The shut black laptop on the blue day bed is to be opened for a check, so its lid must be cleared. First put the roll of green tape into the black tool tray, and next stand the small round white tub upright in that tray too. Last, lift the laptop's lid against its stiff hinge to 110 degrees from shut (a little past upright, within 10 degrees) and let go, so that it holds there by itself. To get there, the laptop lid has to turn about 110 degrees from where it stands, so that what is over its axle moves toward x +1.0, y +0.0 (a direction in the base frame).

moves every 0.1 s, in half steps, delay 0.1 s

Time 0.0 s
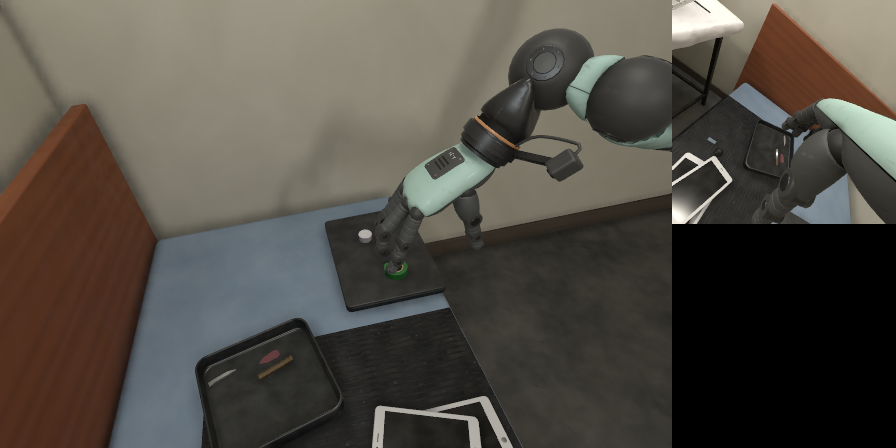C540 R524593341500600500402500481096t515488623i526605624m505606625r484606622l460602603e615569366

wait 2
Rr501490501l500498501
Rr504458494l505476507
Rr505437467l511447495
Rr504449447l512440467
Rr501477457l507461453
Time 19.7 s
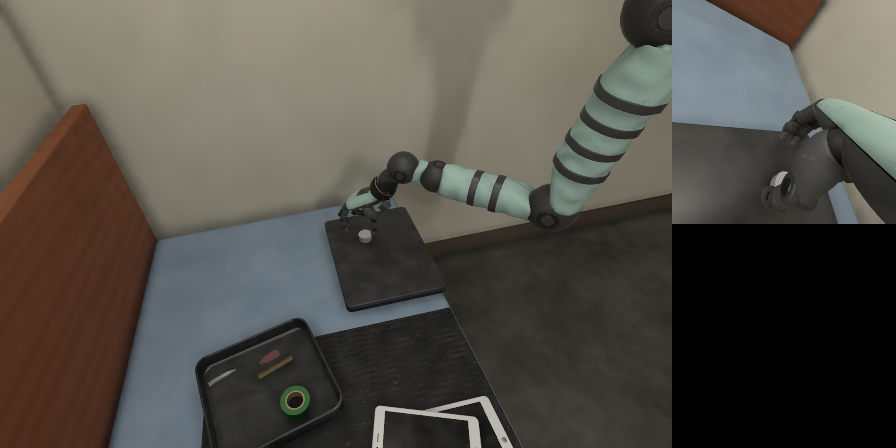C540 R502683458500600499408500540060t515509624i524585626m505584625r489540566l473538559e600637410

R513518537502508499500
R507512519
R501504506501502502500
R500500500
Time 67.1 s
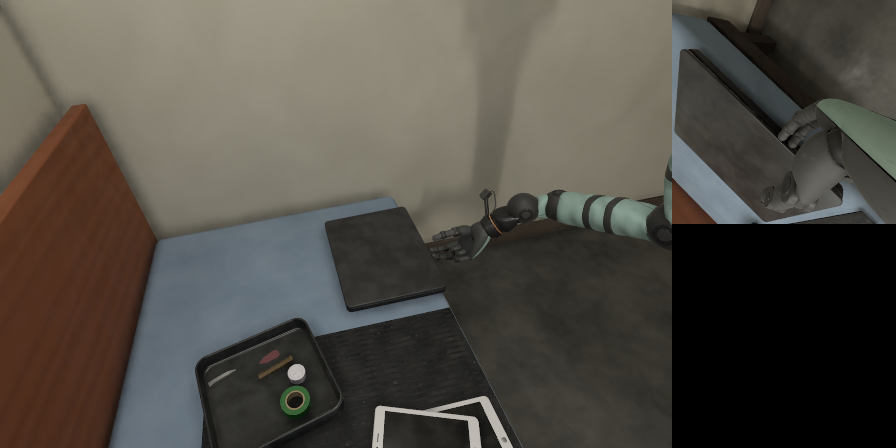C540 R552694447401507485503598521062t515508625i524585626m505585625r489540566l473538560e650637390

R494500513474486495500m500500501
R495500510481484495500
R494500506490488499500
R494500501496492500500
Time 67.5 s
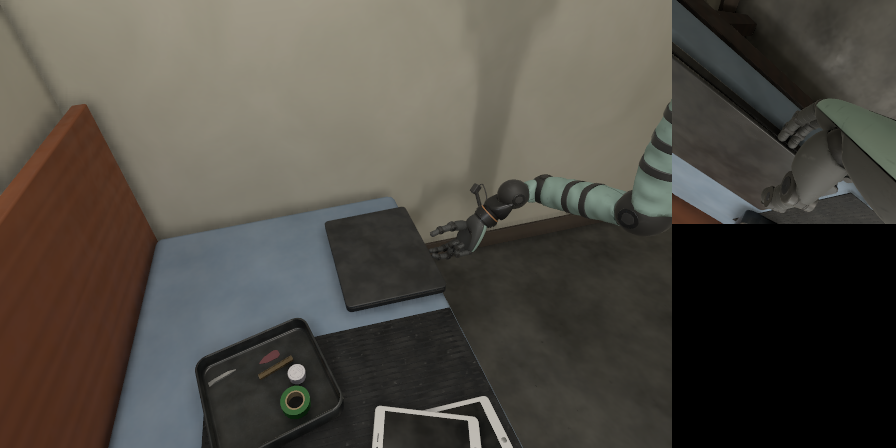C540 R552694449403508475507600504062t515508625i524585626m505585626r489540566l473538560e643638403

Rm500501500
hold
hold
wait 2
R495498496507498503500i500501500
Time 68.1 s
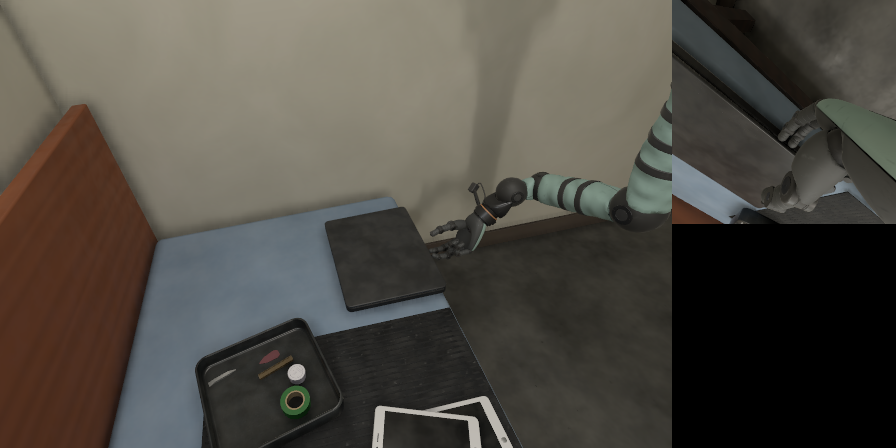C540 R552694449404508473507600503062t515508625i524585626m505586626r489540566l473538560e641638406

R494498494512498504500
R493498492514500503500
R494498494514500503500
R494496494512500504500
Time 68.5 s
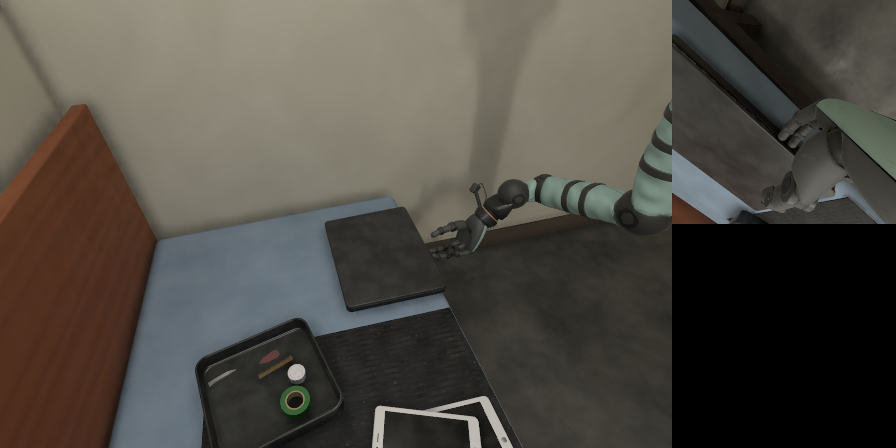C540 R552694448404509473506599512063t515508625i524586625m505586626r489540566l473538560e643638402

R494496494512500504500
R494498494512500504500i500498500
R492498495509500504500
R493496497507498503500i500496500
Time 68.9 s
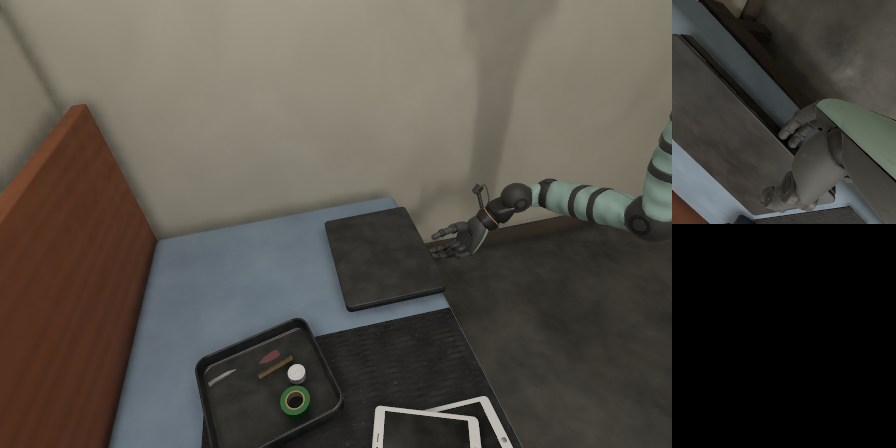C540 R552694447404509475504598520064t515508625i524588625m505586626r489540566l473538560e646638397

hold
R493498500i500495500
Ri499494500
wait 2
R493496504488494500500
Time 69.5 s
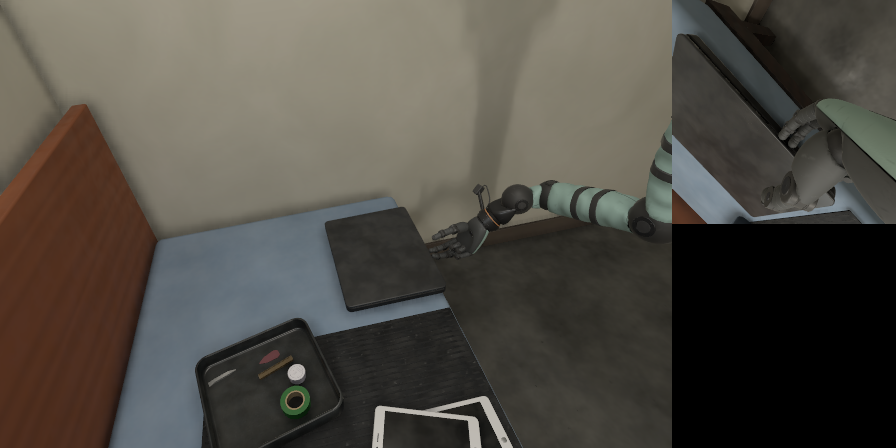C540 R552694447404510474504597522063t515508625i524587625m505586626r489540566l473538560e646638397

R492494510477488497500m500500499
R491496517474488495500i500495500
R492496514474490495500
R494494509485494498500
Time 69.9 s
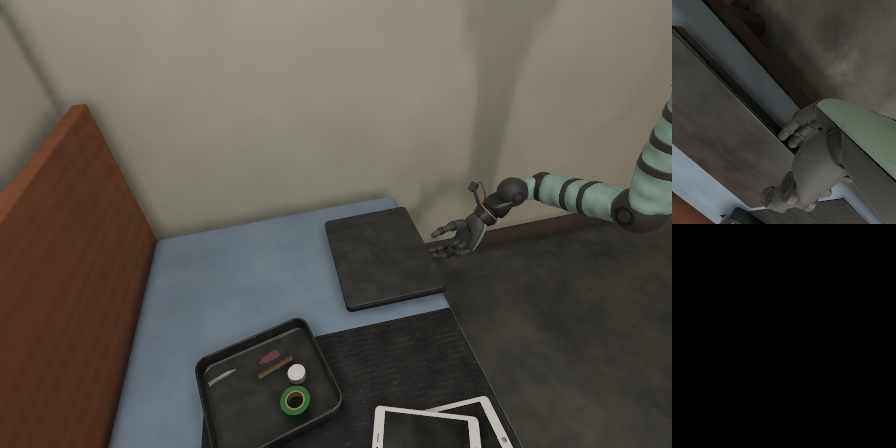C540 R552693448406508467505599509062t515508625i524586625m505586625r489540566l473538560e641638407

R495494503
hold
R496496500i499494501
hold
